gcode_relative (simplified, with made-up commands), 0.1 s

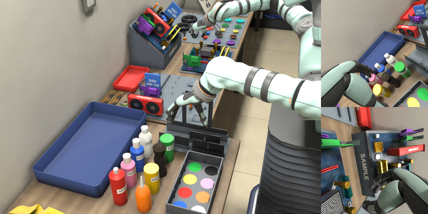R 602 -400 126, 10 -55 -83, 98 18 0, 26, tips 13 20 104, 20 59 106, 5 59 105. L 424 407 234, -6 0 -100, -100 -1 6, 81, tips 13 10 103, 18 -89 104, 3 -90 105. Base. Camera 216 1151 841, 30 -76 -58, -94 -34 -4

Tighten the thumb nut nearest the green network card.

T1 G91 G1 X-0.4 Y4.6 Z-5.9 A-0.4 B-0.1 C2.6 S26.1
